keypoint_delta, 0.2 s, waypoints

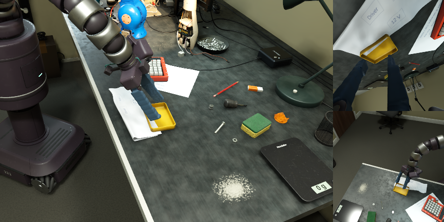R 22 638 810, 54 83 12, 6 -18 98, 74. Camera 713, 5 65 76, 100 -8 0

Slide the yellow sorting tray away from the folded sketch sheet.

R498505498519489518493495509
